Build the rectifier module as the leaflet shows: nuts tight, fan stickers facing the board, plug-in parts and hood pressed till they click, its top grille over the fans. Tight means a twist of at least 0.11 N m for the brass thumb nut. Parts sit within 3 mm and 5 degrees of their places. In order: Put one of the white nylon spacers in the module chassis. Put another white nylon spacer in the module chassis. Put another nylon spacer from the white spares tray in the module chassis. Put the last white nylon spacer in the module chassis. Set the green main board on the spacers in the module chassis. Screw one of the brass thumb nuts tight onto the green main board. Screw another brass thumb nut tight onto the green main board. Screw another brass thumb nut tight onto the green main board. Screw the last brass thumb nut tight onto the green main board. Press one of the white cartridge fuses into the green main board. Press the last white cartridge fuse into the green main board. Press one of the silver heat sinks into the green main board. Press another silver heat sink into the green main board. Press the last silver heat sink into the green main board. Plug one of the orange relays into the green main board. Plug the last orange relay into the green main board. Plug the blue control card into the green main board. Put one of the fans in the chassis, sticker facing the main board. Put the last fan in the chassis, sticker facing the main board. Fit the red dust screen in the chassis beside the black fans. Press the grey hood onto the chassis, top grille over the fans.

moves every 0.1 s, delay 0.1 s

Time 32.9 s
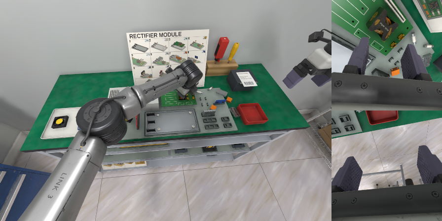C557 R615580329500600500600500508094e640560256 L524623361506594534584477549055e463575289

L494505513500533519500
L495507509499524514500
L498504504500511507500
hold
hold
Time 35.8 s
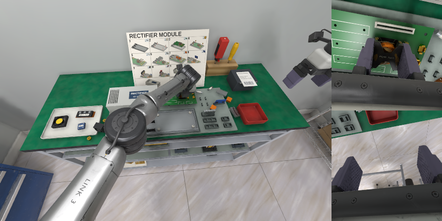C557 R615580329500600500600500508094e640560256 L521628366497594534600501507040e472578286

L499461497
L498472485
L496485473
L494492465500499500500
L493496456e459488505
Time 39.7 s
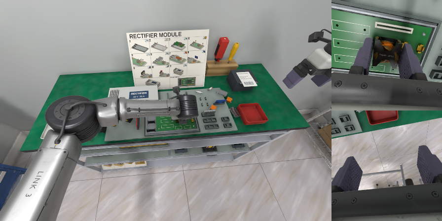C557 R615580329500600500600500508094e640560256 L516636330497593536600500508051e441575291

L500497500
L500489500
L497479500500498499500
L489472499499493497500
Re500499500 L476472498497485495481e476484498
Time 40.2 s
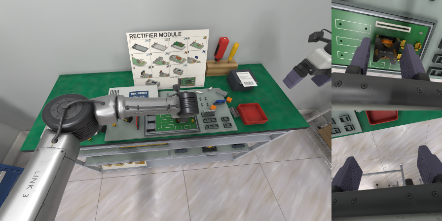C557 R615580329500600500600500508094e640560256 L514627330497593536599498513051e438571291

L459483496495474491500e462493496
L446495495494465488500e449503492
L441501494493461488500e446507488
L440502493493461489500
L441501494493460490500
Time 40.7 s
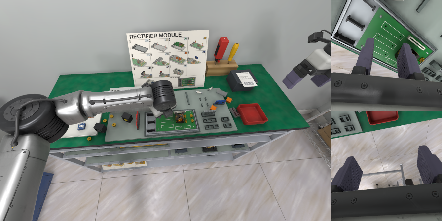C557 R615580329500600500600500508094e640560256 L490623327498597525575485564032e412571286

L441501494492460491500
L441501494492460493500
L441501494492459494500e458501475
L441501494492459495500
L442502494493461497500
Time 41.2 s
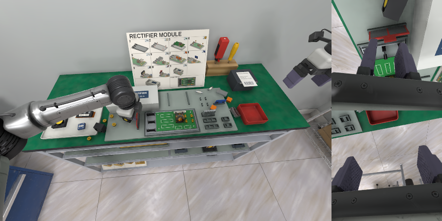C557 R615580329500600500600500508094e640560256 L454623324500600508498492600032e387574273

L449508495493465498500
L459516496494471499500
L477525498497484500500
L493527499499495500500
L501517500
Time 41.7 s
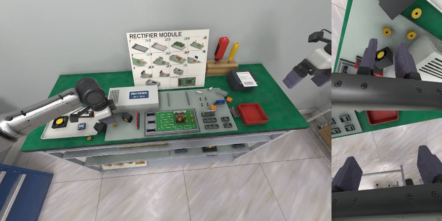C557 R615580329500600500600500508094e640560256 L436632322500600500458500591032e378579265

L501506500
hold
hold
L500509500
L500519500e501505500
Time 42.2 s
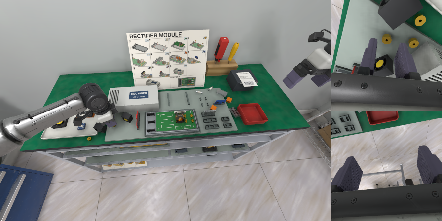C557 R615580329500600500600500508094e640560256 L436635322500600500458500591032e379581265

L500519500
L500513500
L500507500
hold
hold
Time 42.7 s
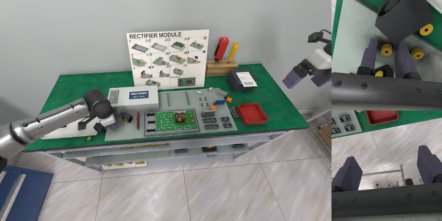C557 R615580329500600500600500508094e640560256 L436643322500600500458500591032e379583265

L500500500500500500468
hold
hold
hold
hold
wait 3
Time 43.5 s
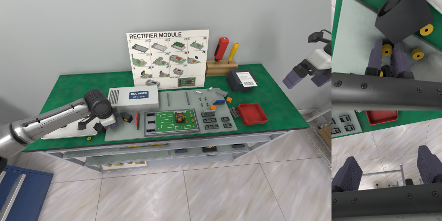C557 R615580329500600500600500508094e640560256 L436643322500600500458500591017e379583265

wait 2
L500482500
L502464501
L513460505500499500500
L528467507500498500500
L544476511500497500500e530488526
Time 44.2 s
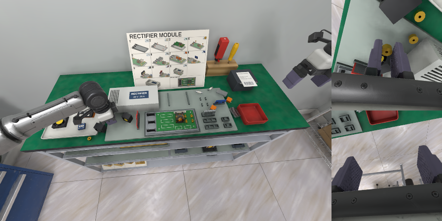C557 R615580329500600500600500508094e640560256 L442627324500600500456500590016e382577268

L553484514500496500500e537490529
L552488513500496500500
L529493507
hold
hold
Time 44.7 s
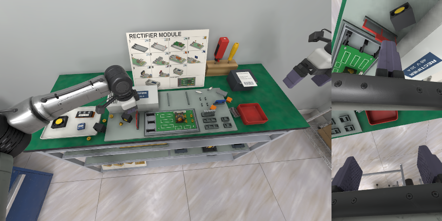C557 R615580329500600500600500508094e640560256 L461621329500600500452500588000e396574279

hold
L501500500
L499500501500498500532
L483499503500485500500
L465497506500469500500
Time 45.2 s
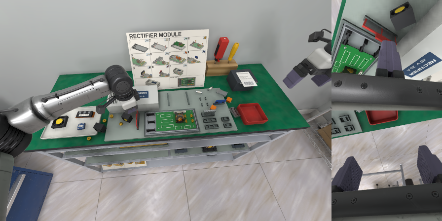C557 R615580329500600500600500508094e640560256 L460621329500600500448500586000e394574278

L457497507500461500500
L456497508500460500500
L458498508500460500500e481497486
L459501507500462500500e483496487
L470511505500472500500
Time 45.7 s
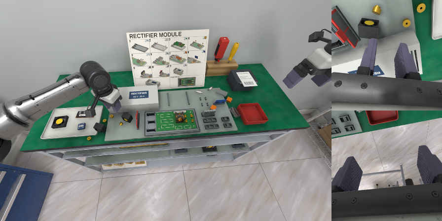C557 R615580329500600500600500508094e640560256 L435620333500600500403500523032e383573270

L484521503500485500500
L495518501500494500500
hold
hold
hold
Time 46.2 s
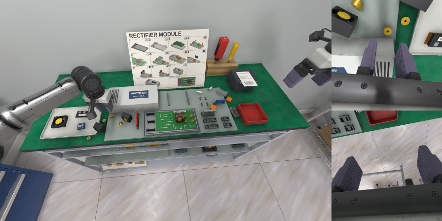C557 R615580329500600500600500508094e640560256 L431626334500600500400500508032e382576268

L499510500500491501500
L499522500500483501500
L500528500500487500500
L500528500
L500524500
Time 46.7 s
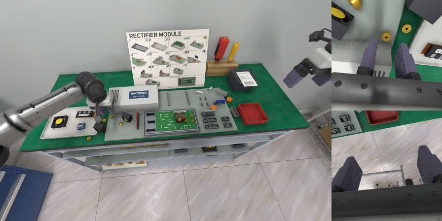C557 R615580329500600500600500508094e640560256 L430635334500600500400500491032e383581268

L500518500501500500468
L500510500
hold
hold
hold
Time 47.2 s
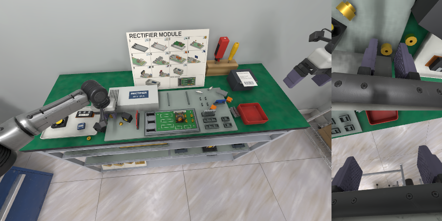C557 R615580329500600500600500508094e640560256 L430642334500600501400500491022e383584268

hold
hold
hold
L500481500
L501462500e497480500
L503455501500501500500e498476501
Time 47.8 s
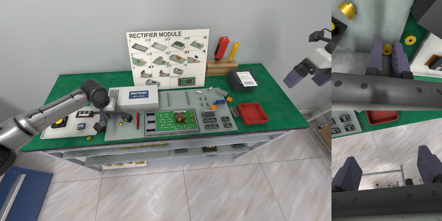C557 R615580329500600500600500508094e640560256 L430636334500600501400500491017e382580268

L510460501499502500500
L531474500499504500500
L552487501500507500500
L562495502500509500500
L563497502500509500500e539496525
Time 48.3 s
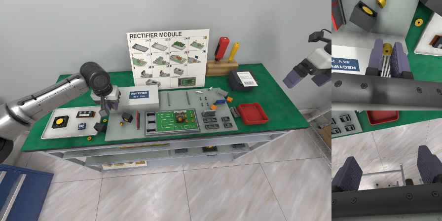C557 R615580329500600500600500508094e640560256 L447622334500600500400500500017e393575276

L561497502500509500500
L561497502500509500500
L561498502500509500500
L558501501500508500500
L542514501500506499500e534506510
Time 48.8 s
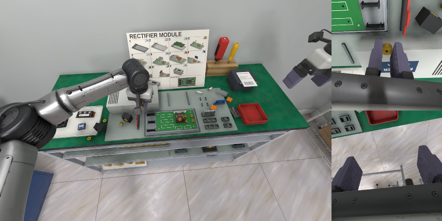C557 R615580329500600500600500508094e640560256 L480620335499600500401499517017e417575288

L523529501500504499500e521513505
L508536500e509517501
L502533499501500500500e503517499
L500520500
hold
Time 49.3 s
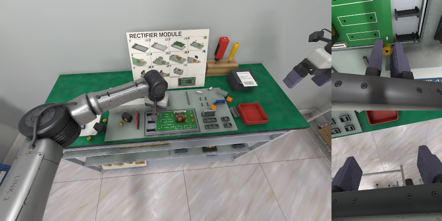C557 R615580329500600500600500508094e640560256 L490635335500600500402500521017e423582289

hold
L499500500
hold
hold
L499503500
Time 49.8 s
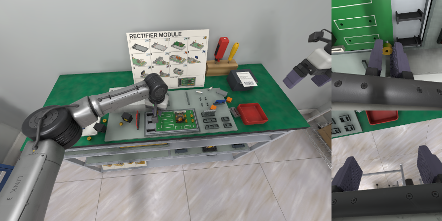C557 R615580329500600500600500508094e640560256 L490636336500600500402500521017e423582288

L498506501
L499507501
L500505500
L500503500
hold
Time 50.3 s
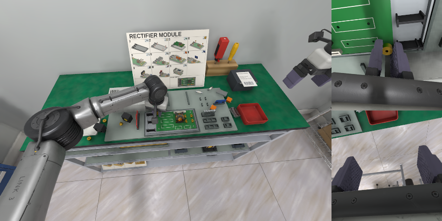C557 R615580329500600500600500508094e640560256 L489638336500600500402500521017e423583288

hold
L500501500500521500500
L500501500500541500500
L500501499500548500500
L499501499500548500500e500495501
L499501499500549501500
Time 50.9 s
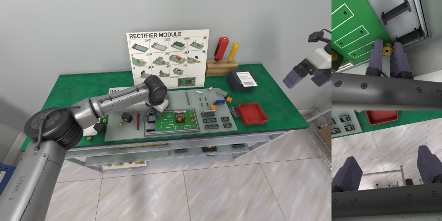C557 R615580329500600500600500508094e640560256 L490638336501600500430500571016e423583288

L499501499500549501500
L499501500500548500500
L499501500500545500514
L499501500500528500505
L499501500500510500500
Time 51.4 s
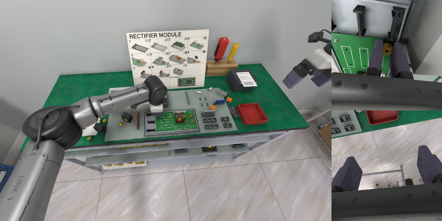C557 R615580329500600500600500508094e640560256 L490639336501600500509500600016e423583288

hold
L501500500
L508500502500499501500e510496503
L511501503
L496501504
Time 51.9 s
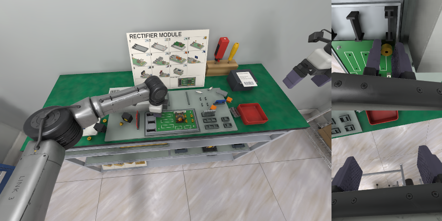C557 R615580329500600500600500508094e640560256 L492639336500600500512500599022e426581289

L478501504
L477500500
L491500494
L514500492
L529501494
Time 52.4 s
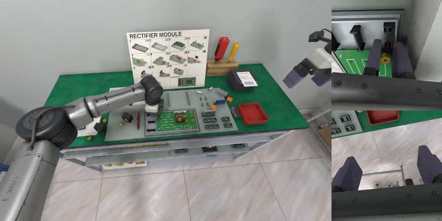C556 R615580329500600500600500508094e640560256 L487639335500600500512500599022e422582288

L524501499
L507501505
L485500508
L472499506e480496496
L477499501
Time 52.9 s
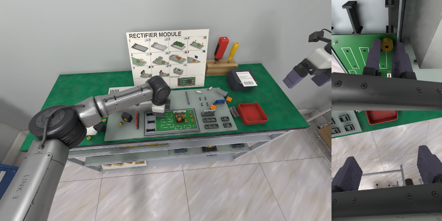C557 R615580329500600500600500508094e640560256 L488639337500600500512500599021e423582288

L492499495
L514500492
L528501494
L524501499
L508501505
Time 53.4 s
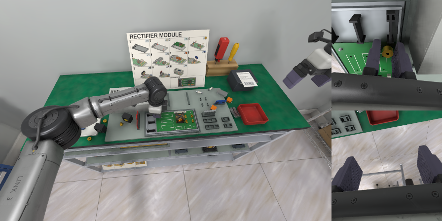C557 R615580329500600500600500508094e640560256 L492639335500600500512500599021e426582289

L486500508
L472499506
L476499501
L492499495
L515500492e507497502
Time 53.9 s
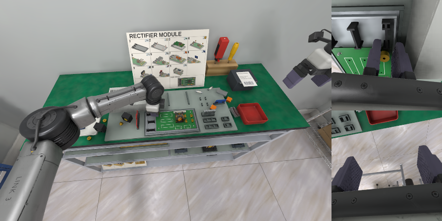C557 R615580329500600500600500508094e640560256 L485639336500600500512500599021e420583288

L528501494
L523501499
L508500505
L486500508
L472500506
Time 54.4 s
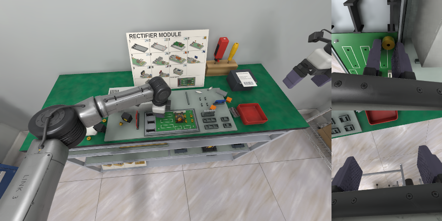C557 R615580329500600500600500508094e640560256 L491639336500600500512500599022e425582289

L477499501
L492499494
L514500492
L528501494
L524501499
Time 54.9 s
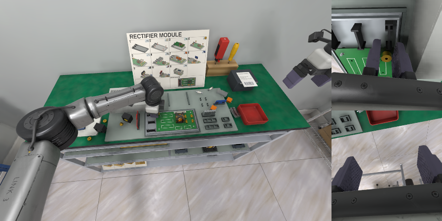C556 R615580329500600500600500508094e640560256 L491639335500600500512500599022e424583288

L508501505
L486500508e493495499
L472499506
L476499501
L493499495
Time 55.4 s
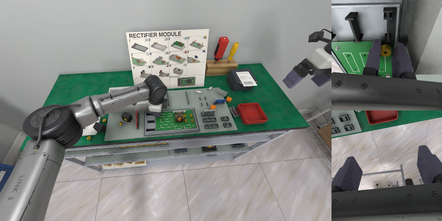C557 R615580329500600500600500508094e640560256 L485639337500600500512500599021e421581288

L516500492
L528501494
L523501499
L508501505
L486500508
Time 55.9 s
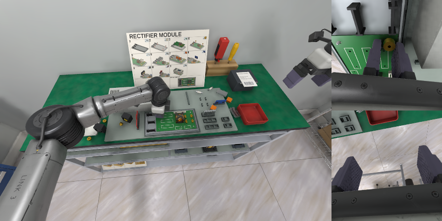C557 R615580329500600500600500508094e640560256 L493639336500600500512500599021e427582289

L472500506
L476499500
L492499495
L514500493
L528501494e520498505
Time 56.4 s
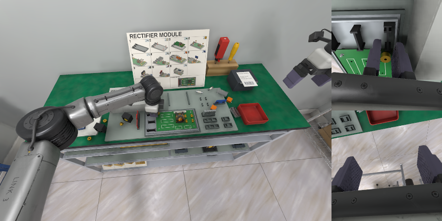C557 R615580329500600500600500508094e640560256 L487639335500600500512500599022e422582288

L524501499
L509501505
L486500507
L472499506
L476499501
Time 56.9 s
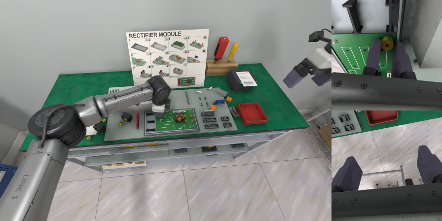C557 R615580329500600500600500508094e640560256 L489639336500600500512500599022e423582289

L492500494
L514500492
L528501494
L524501499
L508501505
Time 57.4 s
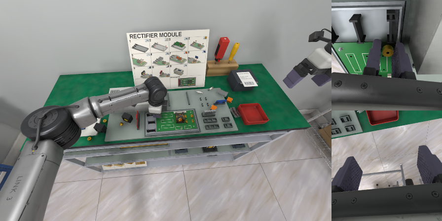C557 R615580329500600500600500508094e640560256 L492639335500600500512500599021e426582289

L486500508
L472499506e480496496
L476499501
L489499495
L499500494
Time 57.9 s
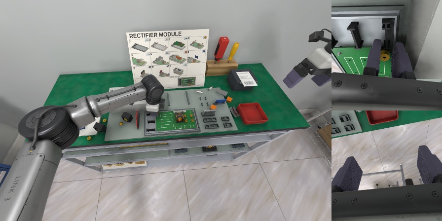C557 R615580329500600500600500508094e640560256 L485639336500600500512500599021e420582288

hold
hold
hold
L516501496
L529501495
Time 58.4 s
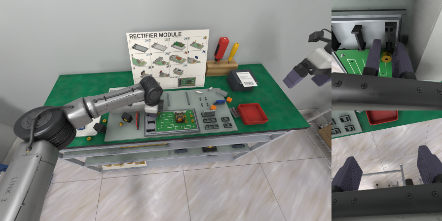C556 R615580329500600500600500508094e640560256 L487639335500600501511500599022e421582288

L525501499
L509501505
L486500507
L472499506
L476499501
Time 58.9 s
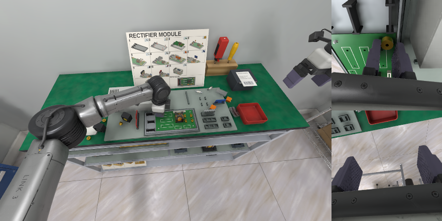C557 R615580329500600500600500508094e640560256 L488639337500600500512500599022e423582288

L491500494
L514500492e507498502
L528501494e520496505
L523501498500495500500e518499504
L507501503499487500500
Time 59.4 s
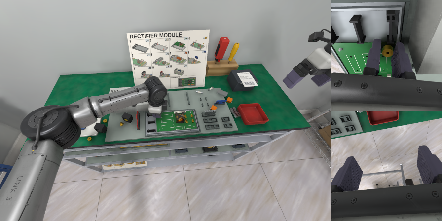C557 R615580329500600500600500508094e640560256 L493639335500600500509500600021e425582289

L497500505500476500500
L497500505500466500500
L499500504500462500500
L500500503500465500488e501500500
L500500502501478500500
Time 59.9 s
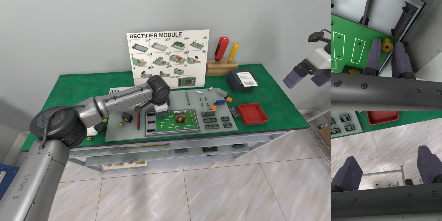C557 R615580329500600500600500508094e640560256 L492639337500600500457500590021e427583289

hold
L500500500500499500500
L500500500
hold
L500500500500504500500
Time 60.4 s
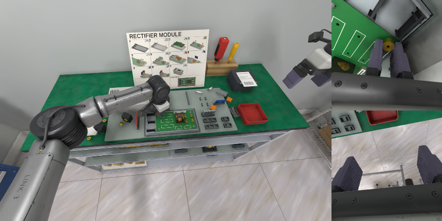C557 R615580329500600500600500508094e640560256 L492639337500600500445500584016e427583289

L500500499500520500500
L500500497500538500500
L499500496500547500500
L499500496500548500500e497497500
L499500496500547500500e498495501
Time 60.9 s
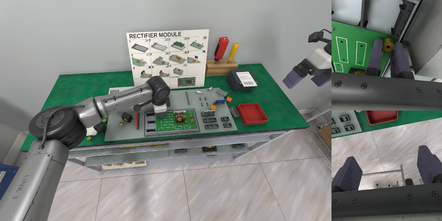C557 R615580329500600500600500508094e640560256 L492639335500600500508500600017e425583289

L500500496500544500500e499496501
L501500497500528500500
L501499499500510500500
hold
hold
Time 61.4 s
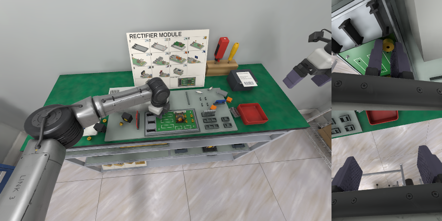C557 R615580329500600500600500508094e640560256 L492639334500600500548500587017e425581289

hold
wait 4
L500498499499518500500
L499498498499532500500
L499499499500523500500
L499499500501508500500
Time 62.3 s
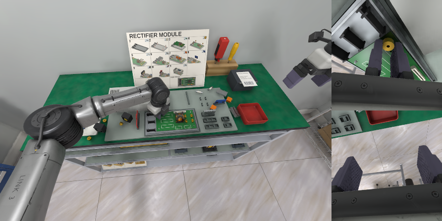C557 R615580329500600500600500508094e640560256 L492639333500600500572501569017e424581289

hold
L500499501500500500500
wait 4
L500499501500500500514
L500499501500500500505
hold
hold
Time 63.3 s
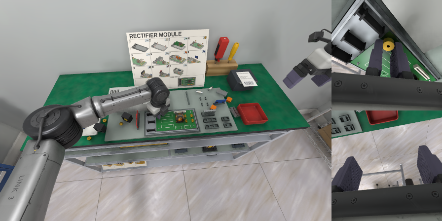C557 R615580329500600500600500508094e640560256 L491639334500600500573500568022e424581289

hold
hold
L500490499
L500472500
L495461499500496500511e492477500
